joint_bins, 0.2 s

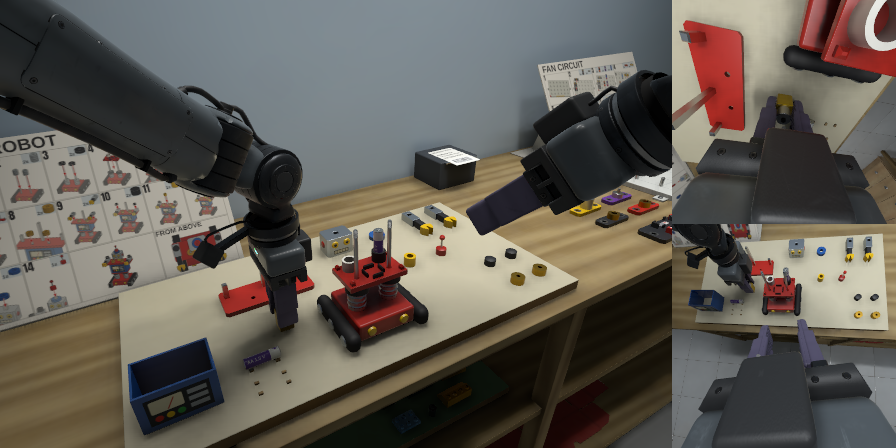R joints -52 23 -54 111 40 -6 -9, 74 -44 253, 65 27 -71, 38 -92 0, 38. L joints -6 21 -42 76 -20 -56 -17, 243 157 50, 0 0 -100, -98 -19 0, 24. Torso joints 759. Base. Camera -219 195 430, 85 -23 -47, -28 -96 -4

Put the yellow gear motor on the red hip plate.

128 128 128 128 128 128 128 103 128 128 128 128 128 128 128 33 128 128 128 128
